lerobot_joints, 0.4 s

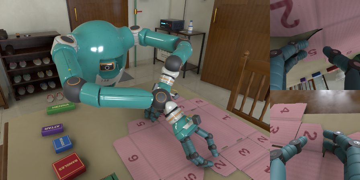R joints 99 44 -60 67 -146 49 -28, 828 -133 37, 82 9 -57, 1 -99 -14, 30, tips 0 -24 146, 12 23 147, -12 23 146. L joints 113 39 -72 83 -83 57 35, 564 -111 39, 4 -56 -82, 85 -41 32, 28, tips 0 24 145, 12 -20 146, -12 -23 147. Torso joints 318. Base. Camera 961 -570 475, -65 60 -46, 68 73 0
{"right_j1.pos": 98.8, "right_j2.pos": 43.9, "right_j3.pos": -59.6, "right_j4.pos": 67.0, "right_j5.pos": -146.2, "right_j6.pos": 48.6, "right_j7.pos": -27.6, "right_grip.pos": 23, "right_thumb_x.pos": 0.0, "right_thumb_y.pos": -23.8, "right_thumb_z.pos": 145.7, "right_index_x.pos": 11.5, "right_index_y.pos": 23.2, "right_index_z.pos": 146.9, "right_middle_x.pos": -11.5, "right_middle_y.pos": 22.6, "right_middle_z.pos": 146.3, "left_j1.pos": 112.6, "left_j2.pos": 39.2, "left_j3.pos": -72.5, "left_j4.pos": 83.5, "left_j5.pos": -82.5, "left_j6.pos": 56.9, "left_j7.pos": 34.9, "left_grip.pos": 22, "left_thumb_x.pos": 0.0, "left_thumb_y.pos": 23.8, "left_thumb_z.pos": 145.3, "left_index_x.pos": 11.5, "left_index_y.pos": -20.2, "left_index_z.pos": 145.8, "left_middle_x.pos": -11.5, "left_middle_y.pos": -22.9, "left_middle_z.pos": 146.6, "t1.pos": 318.0, "forward.pos": 0.0, "left.pos": 0.0, "turn_left.pos": 0.0}

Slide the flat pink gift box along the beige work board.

{"right_j1.pos": 99.0, "right_j2.pos": 47.8, "right_j3.pos": -59.4, "right_j4.pos": 78.0, "right_j5.pos": -138.4, "right_j6.pos": 59.6, "right_j7.pos": -28.3, "right_grip.pos": 23, "right_thumb_x.pos": 0.0, "right_thumb_y.pos": -24.0, "right_thumb_z.pos": 145.8, "right_index_x.pos": 11.5, "right_index_y.pos": 23.1, "right_index_z.pos": 146.9, "right_middle_x.pos": -11.5, "right_middle_y.pos": 23.1, "right_middle_z.pos": 146.1, "left_j1.pos": 111.9, "left_j2.pos": 43.5, "left_j3.pos": -73.3, "left_j4.pos": 94.4, "left_j5.pos": -81.4, "left_j6.pos": 56.3, "left_j7.pos": 33.4, "left_grip.pos": 25, "left_thumb_x.pos": 0.0, "left_thumb_y.pos": 24.1, "left_thumb_z.pos": 145.4, "left_index_x.pos": 11.5, "left_index_y.pos": -25.2, "left_index_z.pos": 146.8, "left_middle_x.pos": -11.5, "left_middle_y.pos": -23.2, "left_middle_z.pos": 146.7, "t1.pos": 317.8, "forward.pos": -0.1, "left.pos": 0.1, "turn_left.pos": 0.0}
